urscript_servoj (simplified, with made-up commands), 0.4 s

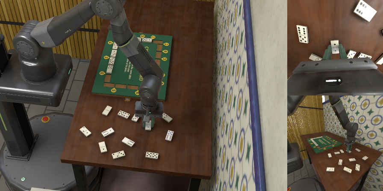R joints 9 59 85 0 36 75, 560 -145 18, -1 0 -100, -100 -10 1, 23. Torso joints 480. Base. Camera 658 -1175 1373, -8 66 -75, 99 13 1
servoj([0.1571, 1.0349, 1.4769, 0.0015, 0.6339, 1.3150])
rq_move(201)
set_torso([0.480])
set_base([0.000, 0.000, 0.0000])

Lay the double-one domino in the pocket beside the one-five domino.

servoj([0.1553, 1.0019, 1.4830, 0.0014, 0.6606, 1.3169])
rq_move(220)
set_base([0.000, 0.000, 0.0003])
